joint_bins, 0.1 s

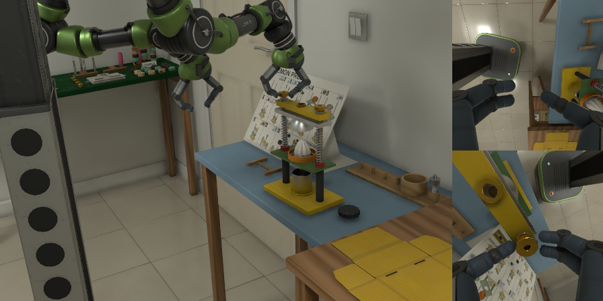R joints -41 30 63 -23 -73 -130, 544 146 287, -16 2 -99, -98 12 16, 31, tips 0 -25 129, 12 23 131, -12 23 131. L joints -27 -34 130 -24 -64 -141, 302 156 282, 0 0 -100, 99 13 0, 34, tips 0 27 130, 12 -25 131, -12 -25 131. Torso joints 837. Base. Camera 59 -1288 732, 20 91 -37, 97 -24 -7

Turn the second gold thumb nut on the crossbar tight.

129 127 130 140 132 105 62 128 128 128 128 128 128 128 128 128 128 128 128 128 128 128 69 128 128 128 128 128 128 128 128 128 128 128 128 128
